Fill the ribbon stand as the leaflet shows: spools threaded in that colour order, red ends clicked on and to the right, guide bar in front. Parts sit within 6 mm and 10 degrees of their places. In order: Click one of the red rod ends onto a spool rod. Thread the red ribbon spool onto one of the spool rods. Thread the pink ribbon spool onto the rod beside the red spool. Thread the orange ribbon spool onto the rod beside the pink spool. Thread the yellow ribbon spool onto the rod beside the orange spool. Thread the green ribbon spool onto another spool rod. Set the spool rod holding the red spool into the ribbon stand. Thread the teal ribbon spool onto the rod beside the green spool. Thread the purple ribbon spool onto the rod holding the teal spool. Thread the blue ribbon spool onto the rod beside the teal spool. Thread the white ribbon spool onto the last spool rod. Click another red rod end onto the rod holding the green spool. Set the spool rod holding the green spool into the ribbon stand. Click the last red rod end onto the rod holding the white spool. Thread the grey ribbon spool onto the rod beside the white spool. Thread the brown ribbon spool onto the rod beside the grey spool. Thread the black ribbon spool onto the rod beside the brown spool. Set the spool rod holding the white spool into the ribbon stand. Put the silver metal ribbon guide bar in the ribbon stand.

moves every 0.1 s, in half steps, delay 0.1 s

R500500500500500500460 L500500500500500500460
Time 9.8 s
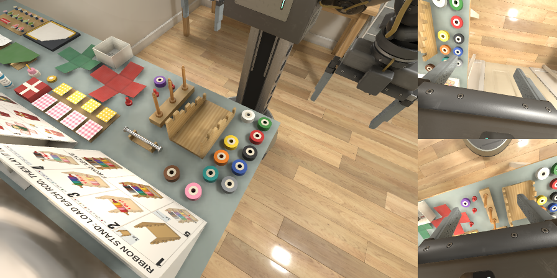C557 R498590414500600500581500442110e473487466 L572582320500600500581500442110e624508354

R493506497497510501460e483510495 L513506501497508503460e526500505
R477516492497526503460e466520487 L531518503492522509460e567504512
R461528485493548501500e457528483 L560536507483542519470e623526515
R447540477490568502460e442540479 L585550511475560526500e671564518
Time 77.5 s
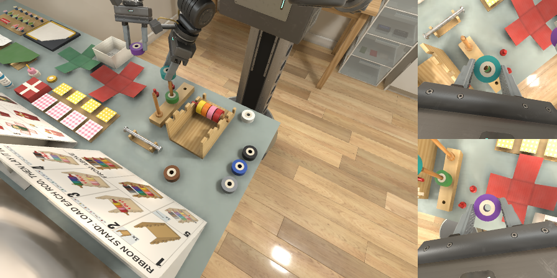C557 R441617417495589455400500510048e416539500 L471615385455589492483500599047e552537360

L499512502
L499524502
L500532500
L501534498
L503544499
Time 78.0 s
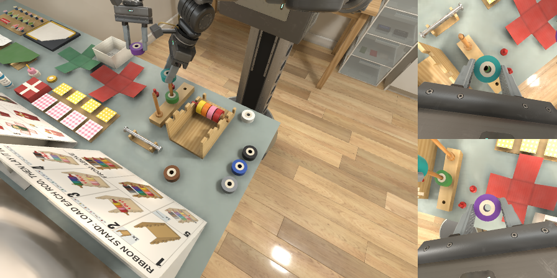C557 R440617417495589455400500510048e416539500 L470620385455589492483500599047e551541359

L502552501e493528497
L500560500
L500560500
L500552500
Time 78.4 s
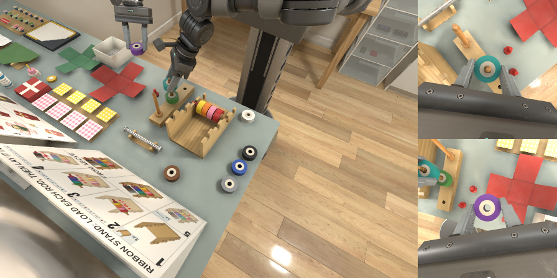C557 R440617417495589455400500510048e416540500 L470630385455589492483500599047e549546359

L500534500
L502518501
hold
hold
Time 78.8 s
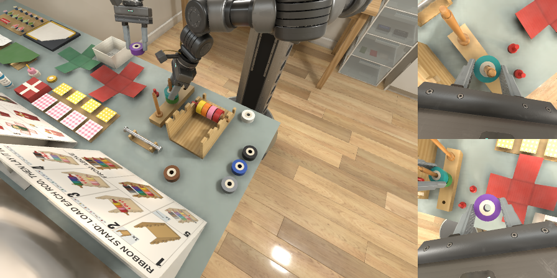C557 R440617417495589455400500510048e416540500 L470638385455589492483500599047e548552358

hold
L500500500500500500519
hold
hold
hold
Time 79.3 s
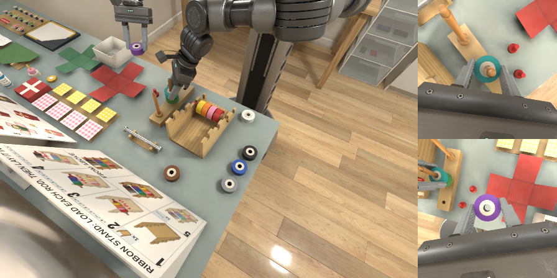C557 R440617417495589455400500510048e416540500 L470638385455589492483500599058e548552358

hold
hold
L500496500
L500476500
L503448497
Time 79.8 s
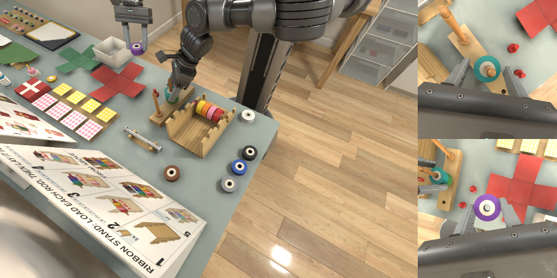C557 R440617417495589455400500510048e416540500 L470636385455589493483500599066e548551358

L511416490
L521398477
L543406451500498500500
L565432428500496500500
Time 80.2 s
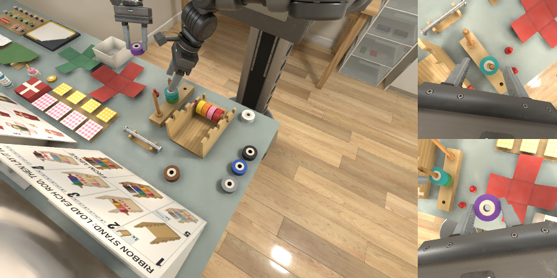C557 R440617417496589455400500510048e416540500 L475618380455589492483500598066e556539355

L579468410500494500500e596474446
L585496402501494498500e599494443
L588520399501494498500e602514442
L587534403500494500500e600528448
